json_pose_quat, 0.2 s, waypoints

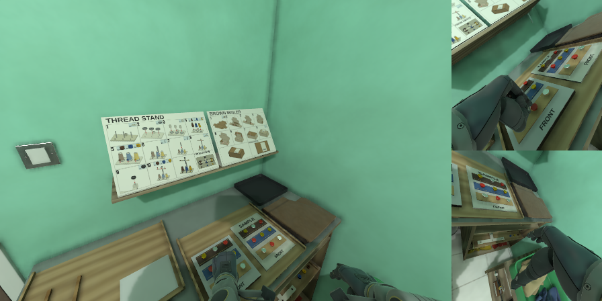R 345 -364 107, 5 -4 -100, 95 -31 6, 96, tips 15 -12 123, 21 106 124, 4 106 125, -13 107 122, -28 104 102. L 475 -66 61, 33 -10 -94, -94 2 -34, 0, tips 21 -44 80, 17 -48 125, 6 -44 74, -10 -40 66, -23 -38 59. Base. Camera 125 -11 636, 94 -10 -33, -10 -99 0
{"right": {"position": [0.345, -0.364, 0.107], "rotation": [0.030, 0.808, 0.588, 0.007], "gripper": 0.096, "thumb": [0.015, -0.012, 0.123], "index": [0.021, 0.106, 0.124], "middle": [0.004, 0.106, 0.125], "ring": [-0.013, 0.107, 0.122], "little": [-0.028, 0.104, 0.102]}, "left": {"position": [0.475, -0.066, 0.061], "rotation": [0.087, -0.684, 0.708, -0.153], "gripper": 0.000, "thumb": [0.021, -0.044, 0.080], "index": [0.017, -0.048, 0.125], "middle": [0.006, -0.044, 0.074], "ring": [-0.010, -0.040, 0.066], "little": [-0.023, -0.038, 0.059]}, "base": [0.000, 0.000, 0.000]}

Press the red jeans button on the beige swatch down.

{"right": {"rotation": [0.029, 0.807, 0.589, 0.006]}, "left": {"position": [0.474, -0.065, 0.052], "rotation": [0.084, -0.683, 0.710, -0.148], "middle": [0.006, -0.043, 0.074]}}
